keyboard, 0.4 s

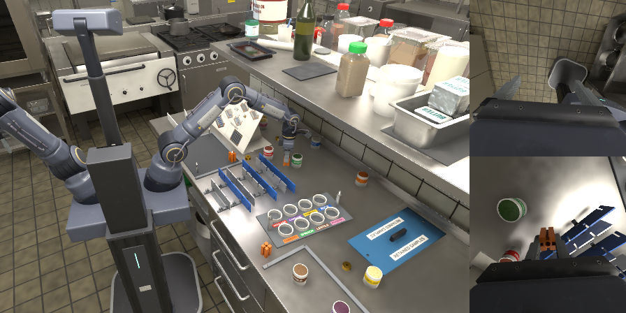R 245 909 1237, 0 100 0, -14 0 -99, 27. L -894 754 1122, 0 100 1, 85 0 52, 110. Base. Camera 1009, 0 59 81, 100 0 0

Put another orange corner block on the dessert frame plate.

R> a76 r16 w45 q6 x10 L> a1
